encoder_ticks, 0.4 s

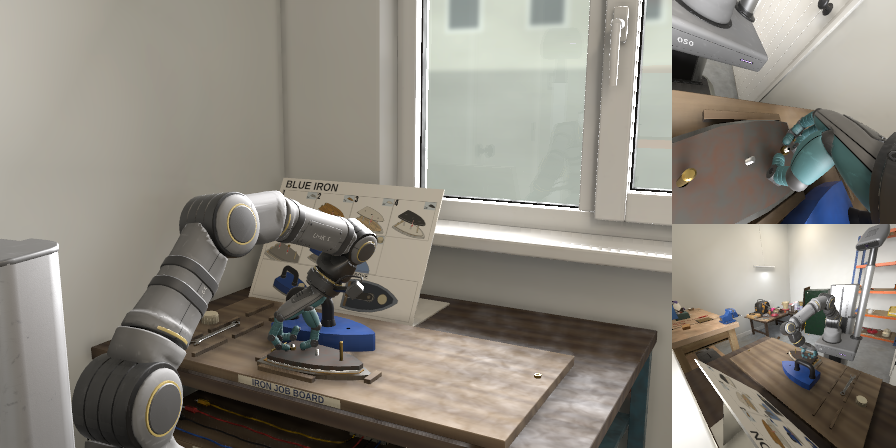R joints 0 40 -15 72 35 98 -140, 481 2 37, 0 0 -100, -53 85 0, 8, tips 14 25 90, 15 54 91, 5 36 62. Torso joints 422. Base. Camera -578 -574 498, 89 42 -19, 42 -91 -1
2049,2504,1881,2862,2442,3159,458,8,14,25,90,15,54,91,5,36,62,422,0,0,2048

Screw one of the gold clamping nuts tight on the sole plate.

2042,2505,1884,2859,2445,3155,468,1,14,29,90,15,48,91,5,36,62,422,0,0,2048
